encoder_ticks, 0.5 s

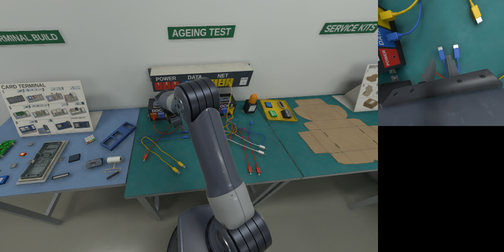R joints -22 51 66 -21 70 113, 577 126 46, 3 -34 -94, -99 -11 1, 29. Torso joints 429. Base. Head -6 47. Camera 21 146 654, 68 -7 -73, -10 -99 0
1803,2627,2804,1814,2843,3337,29,429,0,0,2048,1980,2583

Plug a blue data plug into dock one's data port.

1815,2650,2832,1804,2795,3359,29,429,0,0,2048,1980,2582
